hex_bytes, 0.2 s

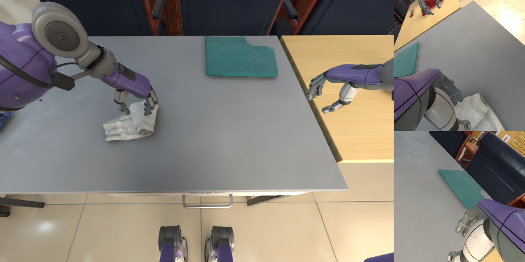R 342 339 288, 1 100 0, -41 1 91, 37, tips 15 21 124, 21 72 125, 4 73 125, -12 72 121. L -169 356 270, -24 97 -5, -95 -25 -21, 36, tips 15 -22 124, 21 -73 126, 4 -73 125, -12 -73 122. Base. Head 0 60. Camera 1191, 0 87 50, 100 0 0

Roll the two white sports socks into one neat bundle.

8008008008008008009DE80080080080080080080080080080080080080779C7E573B7FC84DB4E8077987E78008307F38008187F3800820801800800800800800
